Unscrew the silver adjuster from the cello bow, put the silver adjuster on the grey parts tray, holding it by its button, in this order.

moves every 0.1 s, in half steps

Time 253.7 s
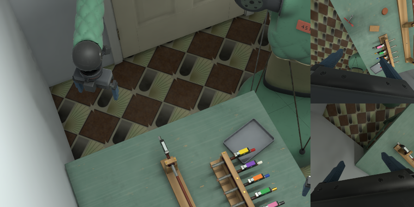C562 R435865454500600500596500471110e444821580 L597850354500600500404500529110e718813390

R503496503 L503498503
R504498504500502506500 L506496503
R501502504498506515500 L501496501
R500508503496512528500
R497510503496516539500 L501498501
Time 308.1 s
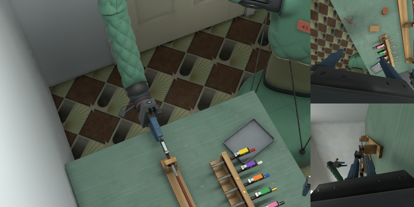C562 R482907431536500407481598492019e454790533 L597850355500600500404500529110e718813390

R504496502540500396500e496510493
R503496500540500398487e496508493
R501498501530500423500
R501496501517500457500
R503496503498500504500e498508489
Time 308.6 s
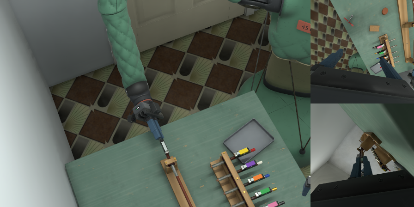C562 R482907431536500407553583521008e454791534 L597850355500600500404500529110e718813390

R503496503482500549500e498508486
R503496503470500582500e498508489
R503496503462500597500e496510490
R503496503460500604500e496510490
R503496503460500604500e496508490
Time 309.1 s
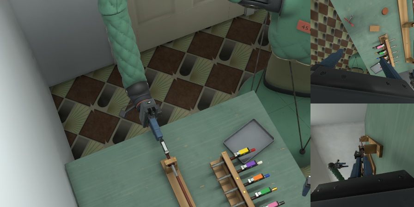C562 R482907431536500407485599494008e454790533 L597850355500600500404500529110e718813390

R503496503460500604500e496510490
R503496503460500604500e496510490
R503496503460500604500e496510490
R503496503462500603500e496510490
R503496503462500603500e496510490
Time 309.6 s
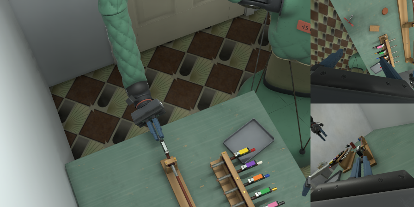C562 R482907431536500407413536467008e455790532 L597850355500600500404500529110e718813390

R503496503459500606500e496510490
R503496503460498604500e498510489
R503496503460498604500e498508489
R503496503460500604500e496510490
R503496503459500606500e496510490
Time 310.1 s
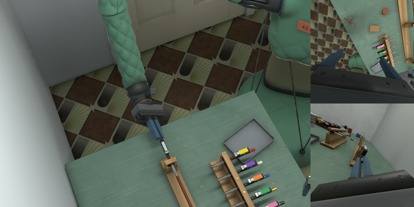C562 R482907431536500407427437472008e455790532 L597850355500600500404500529110e718813390

R503496503460500604500e496508490
R503496503460500607500e496508490
R501496504460500604500e496508490
R501496504462498603500e498508489
R501496504462498603500e498508489
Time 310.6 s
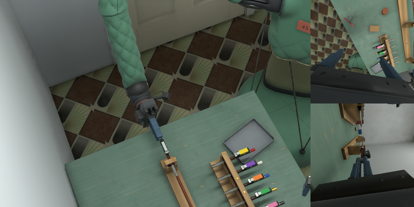C562 R482907431536500407524403509008e455789531 L597850355500600500404500529110e718813390

R503496506462500600500e496508490
R501496507466500591500
R501496507473500571500e498508491
R501496507484500542500
hold
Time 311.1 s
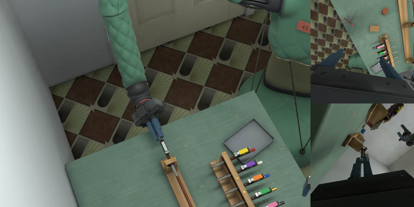C562 R482907431536500407575440529008e455789531 L597850354500600500404500529110e718813390

hold
hold
R501496504502500496511
R503496503505500487500
R503496503516500455500e495512491
R503498500527500423500
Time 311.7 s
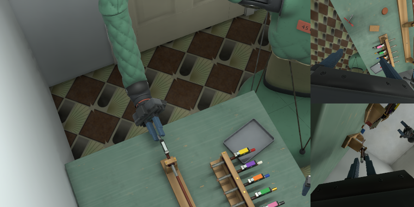C562 R482906431536500407565428525019e455789531 L597850355500600500404500529110e718813390

R501498499535500405500e495512491
R501496501538500397500e498508489
R503496500538498397500
R504496502538500397500e495512494
R503496503540500396500e498508491
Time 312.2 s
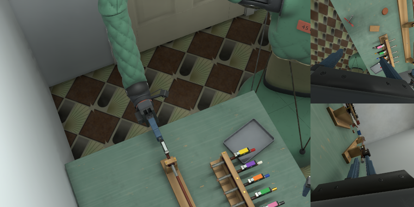C562 R482907431536500407479403492019e455790532 L597850355500600500404500529110e718813390

R501496501540500396500e498508491
R501496501540500393500e495512494
R501496501540500396500e495510494
R501496501540500396500e495510494
R503496500540500396500e496512493
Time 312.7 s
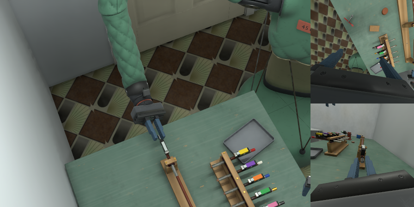C562 R482907431536500407411471465019e455790532 L597850355500600500404500529110e718813390

R504496502538500397500e496512493
R503496503538500394500e495510494
R501496501540500396500e495510494
R501496501540500396500e496510493
R503496503538500397500e496510493
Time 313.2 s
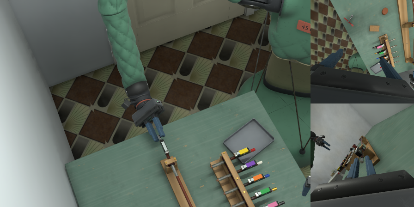C562 R482907431536500407432568473019e455790533 L597850355500600500404500529110e718813390

R504496502538500397500e495510491
R503496500540500396500e495508494
R501496501540500398500e496508493
R501496501541500394500e496508493
R501496501538500400487e496510493
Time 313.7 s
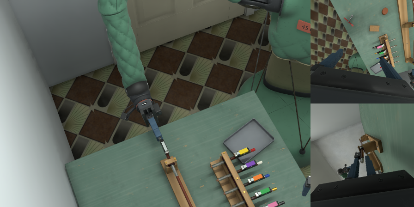C562 R482907431536500407520598508019e454790533 L597850355500600500404500529110e718813390

R501498501529500425500
R503498503516500458500
R504496502498500507500e498506489
R504496502482500549500e499506484
R504496502470500579500e498508486
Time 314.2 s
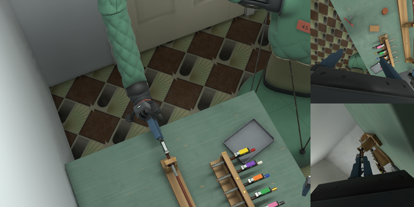C562 R482907431536500407539591515008e454790533 L597850355500600500404500529110e718813390

R504496502463500596500e496510490
R504496502460500607500e496508490
R503496503459500609500e496508490
R504496502460498607500e496510490
R504498502462500606500e496510490
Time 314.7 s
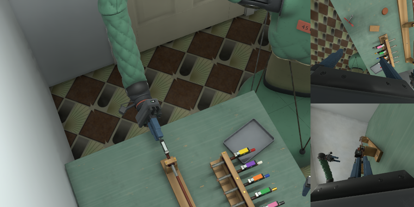C562 R482907431536500407449584480008e454790533 L597850355500600500404500529110e718813390

R504498502460500604500e496510487
R504498502459498606500e496510487
R504498502462498606500e498508489
R503498503462500606500e498510489
R503498503460500607500e496510490
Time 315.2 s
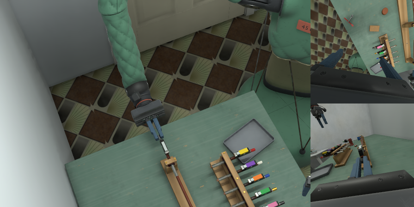C562 R482907431536500407407495464008e455790532 L597850355500600500404500529110e718813390

R503498503460500607500e496510490
R501498501460500604500e496508490
R501498501460500604500e498508489
R501498501462500606500e499506487
R503498503462500606500e498506489
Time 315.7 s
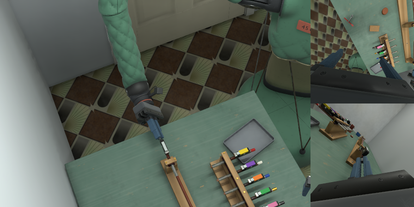C562 R482907431536500407457411484008e455790532 L597850355500600500404500529110e718813390

R503498503460500607500e496508490
R501496504460500607500e496508490
R501496504462500606500e498506489
R501496504462500603500e498506489
R501496504468500586500
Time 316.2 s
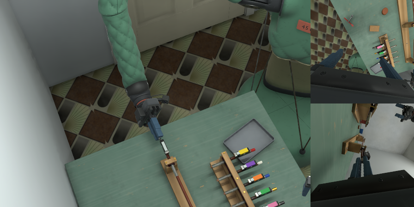C562 R482907432536500407551416520008e455789531 L597850355500600500404500529110e718813390

R503496503474500570500e498508491
R503496503486500540500
hold
hold
hold
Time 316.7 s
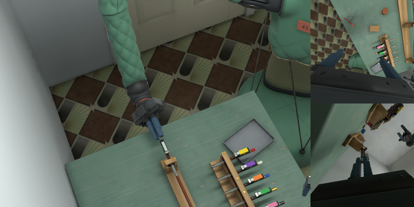C562 R482907432536500407575440528008e455789531 L597850355500600500404500529110e718813390

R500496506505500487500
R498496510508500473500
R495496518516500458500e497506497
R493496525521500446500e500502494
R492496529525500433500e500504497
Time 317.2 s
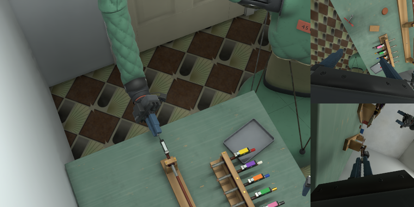C562 R480907436536500407548414518008e455788533 L597850355500600500404500529110e718813390

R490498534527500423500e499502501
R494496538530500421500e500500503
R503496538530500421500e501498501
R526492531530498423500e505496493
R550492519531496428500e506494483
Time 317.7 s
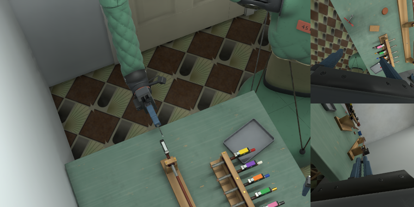C562 R482906444537501407478403490008e457785534 L597850355500600500404500529110e718813390

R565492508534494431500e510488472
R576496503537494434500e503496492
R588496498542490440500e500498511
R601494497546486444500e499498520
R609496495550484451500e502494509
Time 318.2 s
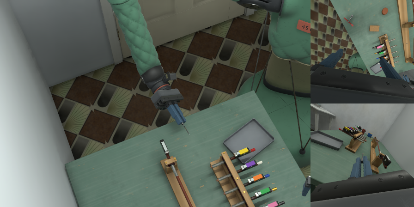C562 R504906444548513413434440455008e459782536 L597850355500600500404500529110e718813390

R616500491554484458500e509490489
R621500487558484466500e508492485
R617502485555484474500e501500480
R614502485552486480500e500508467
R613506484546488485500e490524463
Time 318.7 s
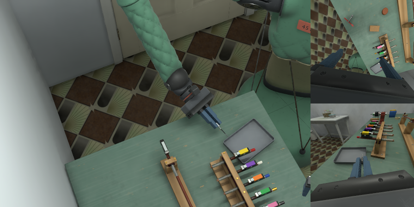C562 R536907440565537433431490428008e460780534 L597850355500600500404500529110e718813389

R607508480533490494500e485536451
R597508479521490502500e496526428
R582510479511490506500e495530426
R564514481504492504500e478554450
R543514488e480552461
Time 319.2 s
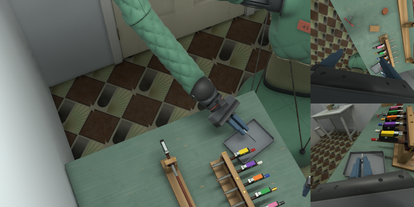C562 R557911435569547445437501422008e457790522 L597850354500600500404500529110e717813389

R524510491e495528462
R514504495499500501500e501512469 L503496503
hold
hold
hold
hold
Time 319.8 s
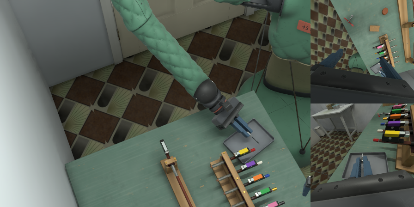C562 R559912434569547445437500422008e456792519 L597850355500600500404500529110e718813390

hold
R504498502
hold
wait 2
R501506501
R501516501
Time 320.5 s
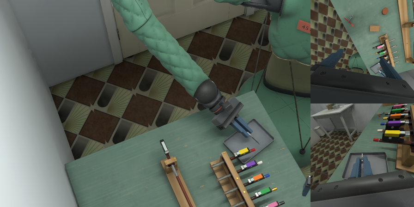C562 R559913434569547445437500422008e456793518 L597850355500600500404500529110e717813390

R501522501
R503524500
R501524501
R500518503
R500514506e501514477
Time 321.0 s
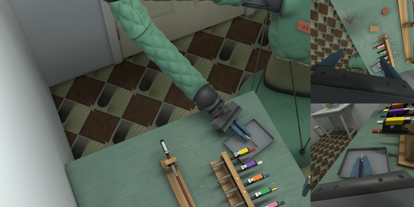C562 R559919434569547445437500422008e455798514 L597850354500600500404500529110e717813390

R500514506 L503496503
R501512504
R500508503
hold
hold
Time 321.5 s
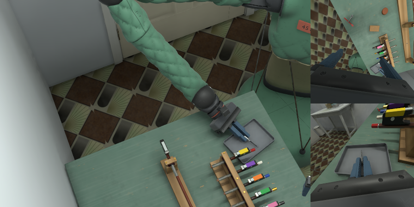C562 R558922435569546444437500422008e454800512 L597850355500600500404500529110e717813390

R504498502
hold
R504498502501500501512
hold
hold
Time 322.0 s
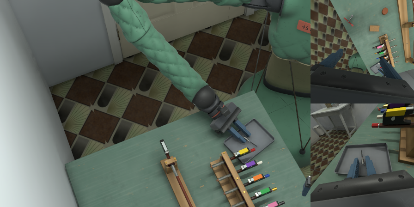C562 R558922435569547445437500422020e455799512 L597850355500600500404500529110e717813390

hold
R501496501
R503484503
R501468504
R498448507e501476537
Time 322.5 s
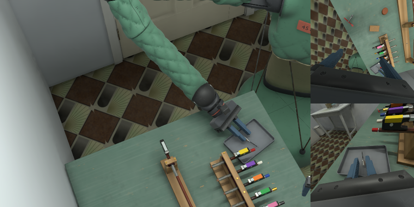C562 R558918435569547445437500422020e455797515 L597850355500600500404500529110e717813390

R493430510499500501523e505462555
R488418514e504462578
R485416516500500500530e512456578
R479418519e537426558
R479426519
